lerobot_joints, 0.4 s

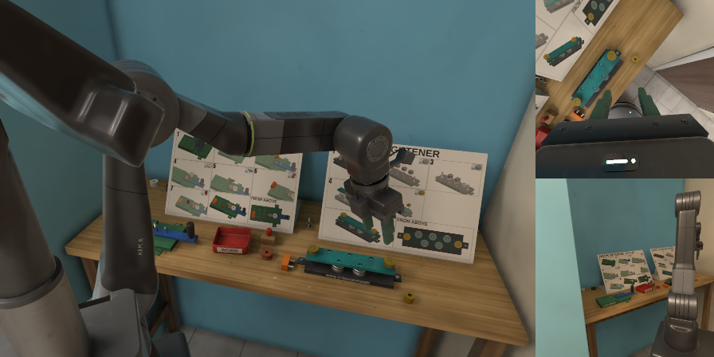R joints 87 21 76 -2 64 -3, 10 -537 211, -2 -32 -95, -99 -11 6, 46. Torso joints 377. Base. Camera -418 -97 659, 80 -35 -50, -39 -92 1
{"j1.pos": 87.5, "j2.pos": 21.3, "j3.pos": 76.0, "j4.pos": -2.3, "j5.pos": 63.9, "j6.pos": -3.4, "grip.pos": 42, "t1.pos": 377.3, "forward.pos": 0.0, "left.pos": 0.0, "turn_left.pos": 0.0}

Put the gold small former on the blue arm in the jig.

{"j1.pos": 94.7, "j2.pos": 30.7, "j3.pos": 75.9, "j4.pos": -4.1, "j5.pos": 56.2, "j6.pos": 11.0, "grip.pos": 42, "t1.pos": 377.3, "forward.pos": 0.1, "left.pos": 0.2, "turn_left.pos": 0.0}
